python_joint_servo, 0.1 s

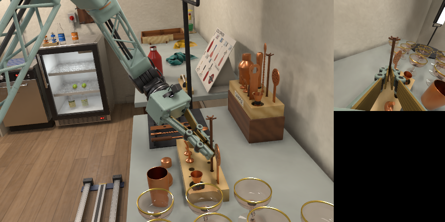R joints -14 42 108 -59 73 150, 725 -115 115, -8 -86 -50, -100 10 -1, 6. Torso joints 32. Camera 123 -583 613, 62 66 -43, 69 -71 -8
arm.servo_j([-0.239, 0.727, 1.880, -1.023, 1.281, 2.626])
arm.gripper.move(0.006)
torso.move(0.032)

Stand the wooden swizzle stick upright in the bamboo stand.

arm.servo_j([-0.237, 0.731, 1.905, -1.043, 1.240, 2.674])
arm.gripper.move(0.000)
